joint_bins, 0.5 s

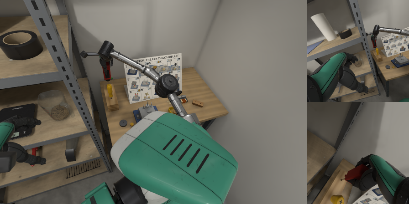R joints 116 14 -84 51 67 -86 54, 696 -106 248, 0 1 -100, 95 -31 0, 36, tips 15 21 124, 21 72 126, 4 72 126, -13 71 121, -27 68 109. L joints 120 71 -28 112 115 -110 52, 276 254 458, 14 -36 -92, -96 17 -21, 90, tips 15 6 124, 21 -99 125, 4 -100 125, -12 -100 122, -28 -100 105. Torso joints 214. Base. Camera -9 145 850, 45 -45 -77, -60 -79 11

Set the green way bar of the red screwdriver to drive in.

143 191 132 232 143 97 159 56 130 136 122 128 123 126 128 126 127 129 127 128 128 128 128 129 128 128 127 128 127 128 240 128 128 128 128 128 128 128 128 128 128 128 128 128 128 128 127 128 128 128
